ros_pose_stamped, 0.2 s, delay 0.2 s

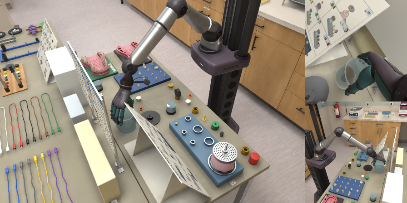R 669 261 96, 0 0 -100, 71 71 0, 96, tips 15 -13 123, 21 107 124, 4 104 126, -13 101 122, -28 100 104. Base. Camera 792 1080 923, -23 -70 -67, -94 35 -5
pose: {position: {x: 0.6694, y: 0.2610, z: 0.0964}, orientation: {x: -0.383, y: -0.924, z: 0.000, w: 0.001}}
gripper: {position: 0.0960}
thumb: {thumb_x: 0.0150, thumb_y: -0.0130, thumb_z: 0.1226}
index: {index_x: 0.0210, index_y: 0.1069, index_z: 0.1236}
middle: {middle_x: 0.0036, middle_y: 0.1041, middle_z: 0.1255}
ring: {ring_x: -0.0130, ring_y: 0.1011, ring_z: 0.1218}
little: {little_x: -0.0283, little_y: 0.1001, little_z: 0.1044}
base: {forward: 0.0000, left: 0.0000, turn_left: 0.000}

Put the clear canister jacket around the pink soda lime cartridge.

pose: {position: {x: 0.6693, y: 0.2610, z: 0.1096}, orientation: {x: -0.383, y: -0.924, z: -0.001, w: 0.000}}
gripper: {position: 0.0884}
thumb: {thumb_x: 0.0147, thumb_y: 0.0046, thumb_z: 0.1266}
index: {index_x: 0.0207, index_y: 0.0973, index_z: 0.1264}
middle: {middle_x: 0.0038, middle_y: 0.0985, middle_z: 0.1262}
ring: {ring_x: -0.0126, ring_y: 0.0973, ring_z: 0.1224}
little: {little_x: -0.0283, little_y: 0.1000, little_z: 0.1044}
base: {forward: -0.0002, left: 0.0000, turn_left: 0.001}
